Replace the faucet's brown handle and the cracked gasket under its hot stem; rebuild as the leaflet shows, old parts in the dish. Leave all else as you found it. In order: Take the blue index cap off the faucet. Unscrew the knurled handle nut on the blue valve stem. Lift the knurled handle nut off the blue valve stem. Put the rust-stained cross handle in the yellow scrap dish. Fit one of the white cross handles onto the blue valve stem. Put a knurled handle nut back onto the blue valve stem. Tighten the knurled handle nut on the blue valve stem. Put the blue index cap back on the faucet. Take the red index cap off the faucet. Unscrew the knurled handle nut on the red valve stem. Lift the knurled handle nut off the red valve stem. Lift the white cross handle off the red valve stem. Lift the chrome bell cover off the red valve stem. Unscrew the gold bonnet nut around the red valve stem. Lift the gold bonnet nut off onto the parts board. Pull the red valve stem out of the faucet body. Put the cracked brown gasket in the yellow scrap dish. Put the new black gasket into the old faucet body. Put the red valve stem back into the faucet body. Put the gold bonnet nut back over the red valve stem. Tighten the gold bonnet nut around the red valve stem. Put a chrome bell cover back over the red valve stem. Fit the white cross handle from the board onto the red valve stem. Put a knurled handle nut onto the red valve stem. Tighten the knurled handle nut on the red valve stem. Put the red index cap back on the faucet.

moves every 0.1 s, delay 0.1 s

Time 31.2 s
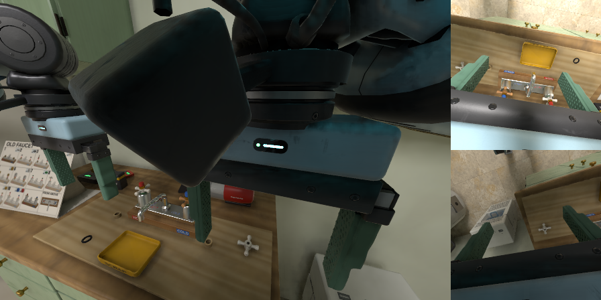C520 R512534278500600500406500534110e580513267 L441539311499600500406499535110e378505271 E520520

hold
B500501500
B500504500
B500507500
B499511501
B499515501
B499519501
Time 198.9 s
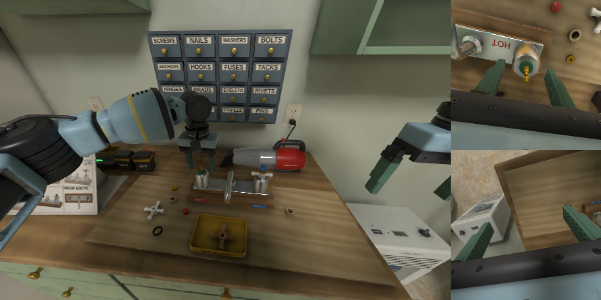C533 R588554300500600500401500513110e635526247 L482584353500600500401500513063e420536309 E507532

L500512500
L500505500
L500502500
hold
L500500500500501500480
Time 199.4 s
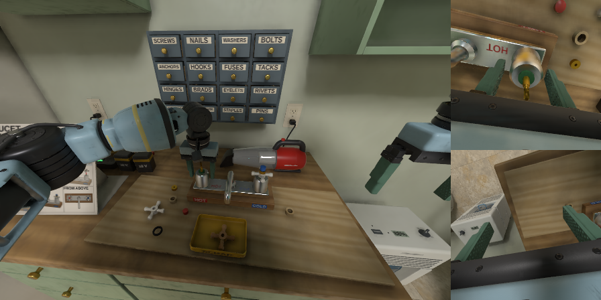C533 R588554300500600500401500513110e635526246 L482591353500600500401500513063e420539309 E507532

hold
L500500500500500500500
hold
hold
L500500500500500500492
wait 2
L500487500
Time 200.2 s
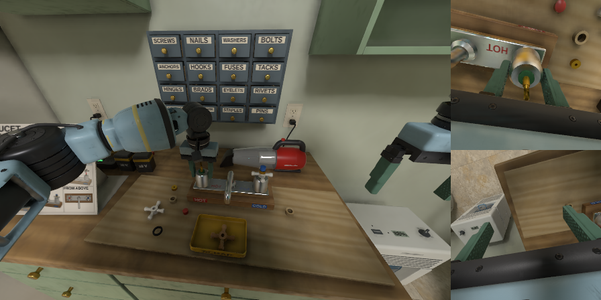C533 R588554300500600500401500513110e635526246 L482591353500600500401500513049e420539309 E507532

L500472500
L500458500e504476497
L500452499
L500449500
L499452500
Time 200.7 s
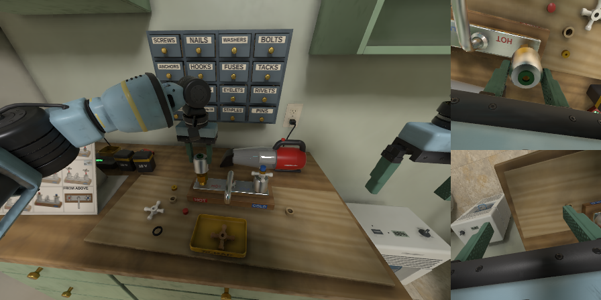C533 R588554300500600500401500513110e635526246 L482572352500600500401500513049e421531308 E507532

L495455500
L488459500e502478494
L476469501e490477490
L465480501e479483489
L460495501
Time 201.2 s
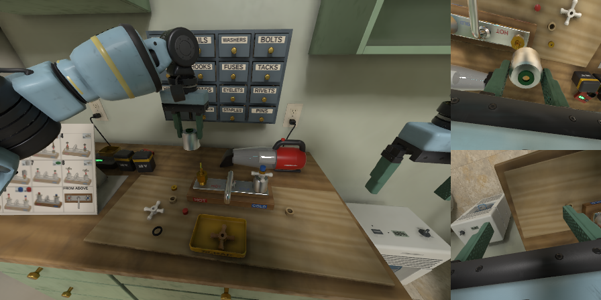C533 R588554300500600500401500513110e635526247 L475551353500600500401500513049e421519304 E507532

L459508502
L461519502
L464525502
L469530501
L474534501e476514492
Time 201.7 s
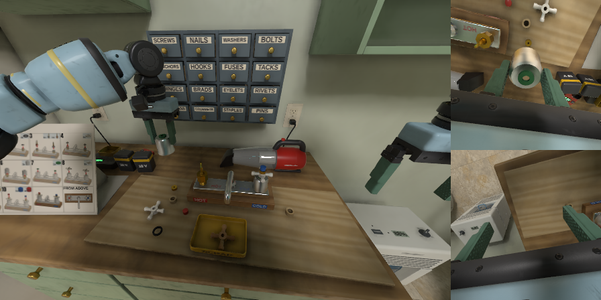C533 R588554300500600500401500513110e635526246 L454558354500600500401500513049e405523300 E507532

L477537501
L480539501
L484541501
L488542501
L491542500
